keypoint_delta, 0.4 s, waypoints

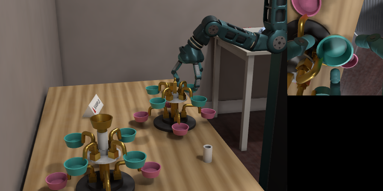R 175 463 1410, -1 100 0, 98 1 -21, 71, tips 0 -44 152, 38 22 152, -38 22 152. Base. Camera 598, -1 34 94, 100 2 0

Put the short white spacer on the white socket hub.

R509441467517499495469502506t500513500i489494500m511493501 B500500500
